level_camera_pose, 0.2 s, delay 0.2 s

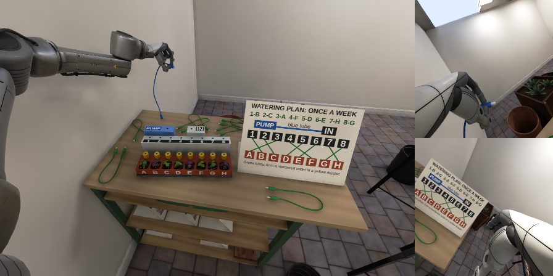R 548 284 227, 0 100 0, 17 0 99, 74, tips 9 -10 133, 17 112 134, 7 47 81, -11 44 71. L -169 279 800, 32 87 38, -36 48 -80, 0, tips 18 -39 122, 20 -61 123, 7 -48 67, -11 -47 60. Base. Head 10 42. Camera 600, 0 67 74, 100 0 0
R637571307500600500517500599074t500500500i500500500m500500500r500500500 L458570450532587538464548420000t500500500i500500500m500500500r500500500 B500500500 E500500

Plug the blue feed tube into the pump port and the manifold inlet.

L472553457522575563464566434000t504473486i505525483
